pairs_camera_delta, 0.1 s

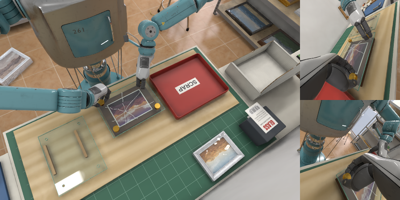R -200 7 770, -6 45 89, 57 -71 40, 17, tips 16 31 124, 24 62 125, 6 63 125. L -38 -79 824, -6 43 90, 4 -90 44, 16, tips 14 -30 124, 24 -61 126, 6 -62 125. Base. Camera 768, 6 -45 -89

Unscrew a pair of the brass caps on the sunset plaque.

R: position x=+0 y=-1 z=+0 rotation rx=+2.1 ry=-12.5 rz=-24.4 grip=-15 thumb thumb_x=-1 thumb_y=+16 thumb_z=-5 index index_x=-1 index_y=-5 index_z=-2 middle middle_x=+0 middle_y=-7 middle_z=-3 | L: position x=+0 y=+1 z=-2 rotation rx=+1.2 ry=-11.6 rz=-23.8 grip=-15 thumb thumb_x=+5 thumb_y=-17 thumb_z=-5 index index_x=-2 index_y=+11 index_z=-3 middle middle_x=+0 middle_y=+4 middle_z=-2 | base forward=+0 left=+0 turn_left=+0.0
